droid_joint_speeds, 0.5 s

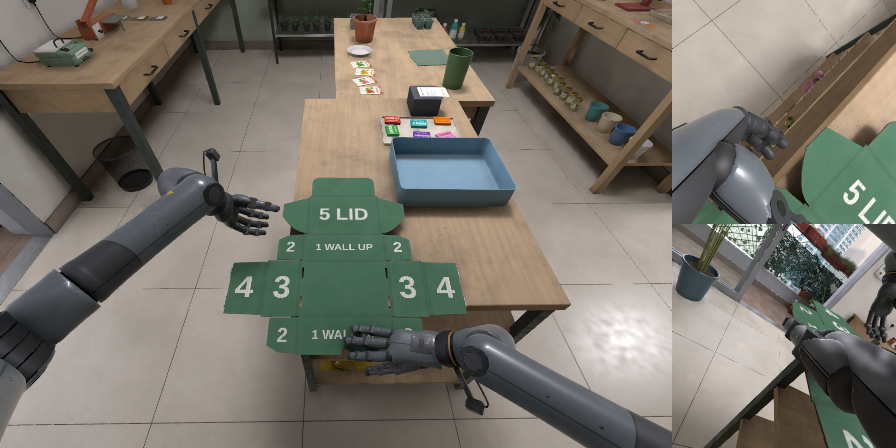R joints -6 56 -42 120 77 -33 -55, 342 -116 735, 7 24 -97, 24 94 25, 27, tips 58 103 74, 33 138 102, 6 154 100, -22 145 96. L joints 33 45 -36 86 70 -60 110, 659 170 871, 14 -89 -42, -34 -45 83, 79, tips 17 0 124, 28 -95 125, 6 -95 124, -17 -95 121. Torso joints 686. Base. Head 0 49. Camera 128 0 1439, 66 0 -75, 0 -100 0

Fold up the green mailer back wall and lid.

[0.01, -0.03, -0.02, -0.06, 0.02, 0.01, -0.05, 0.72, 0.000, 0.000, 0.000, -0.001, 0.000, -0.001, 0.000, -0.002, 0.002, 0.000, 0.002, 0.000, 0.02, -0.06, 0.04, -0.15, 0.13, -0.02, -0.02, 0.20, 0.000, 0.000, 0.000, 0.000, 0.002, 0.000, 0.000, 0.000, 0.000, 0.000, 0.000, 0.000, 0.000, 0.000, 0.000, 0.000, 0.00, 0.00]
